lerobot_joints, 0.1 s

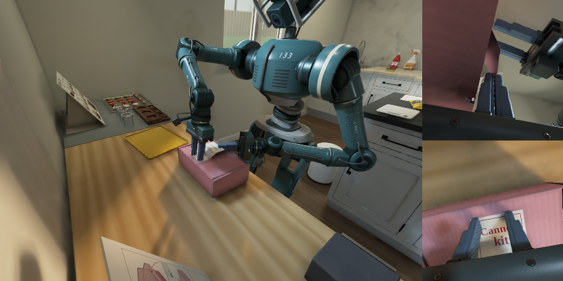R joints 101 7 -117 87 95 -62 78, 479 14 90, 14 2 -99, 0 -100 -2, 35. L joints -13 28 -42 123 116 16 -15, 375 23 92, 84 -55 0, 1 1 100, 0. Torso joints 451. Base. Camera 780 526 481, -51 -71 -49, -82 57 1
{"right_j1.pos": 100.8, "right_j2.pos": 7.2, "right_j3.pos": -116.8, "right_j4.pos": 86.9, "right_j5.pos": 94.6, "right_j6.pos": -62.4, "right_j7.pos": 78.5, "right_grip.pos": 32, "left_j1.pos": -13.3, "left_j2.pos": 27.5, "left_j3.pos": -42.0, "left_j4.pos": 123.2, "left_j5.pos": 115.8, "left_j6.pos": 16.1, "left_j7.pos": -15.1, "left_grip.pos": 0, "t1.pos": 450.7, "forward.pos": 0.0, "left.pos": 0.0, "turn_left.pos": 0.0}

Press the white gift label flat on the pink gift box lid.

{"right_j1.pos": 100.3, "right_j2.pos": 6.6, "right_j3.pos": -118.4, "right_j4.pos": 86.2, "right_j5.pos": 94.6, "right_j6.pos": -60.9, "right_j7.pos": 78.3, "right_grip.pos": 32, "left_j1.pos": -12.7, "left_j2.pos": 27.7, "left_j3.pos": -42.4, "left_j4.pos": 123.1, "left_j5.pos": 116.5, "left_j6.pos": 16.5, "left_j7.pos": -15.5, "left_grip.pos": 9, "t1.pos": 450.2, "forward.pos": 0.0, "left.pos": 0.0, "turn_left.pos": 0.0}
